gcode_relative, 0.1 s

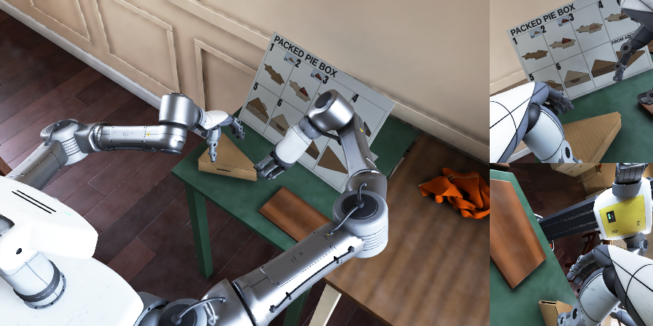R 635 -179 108, 11 53 -84, -99 17 -2, 56, tips 13 15 134, 25 86 136, 6 87 135, -11 87 131. L 647 -38 96, -5 -24 -97, -97 23 -1, 93, tips 10 4 134, 25 -104 136, 7 -107 135, -11 -112 131. Camera -55 -399 1060, 55 24 -80, 42 -91 1

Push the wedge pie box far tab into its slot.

T1 G91 G1 X0.0 Y0.0 Z0.0 A0.0 B0.0 C0.0 S56.0
T2 G91 G1 X0.6 Y8.4 Z9.4 A0.0 B0.0 C0.0 S99.8
T2 M100 (middle) -1.0 0.6 0.1
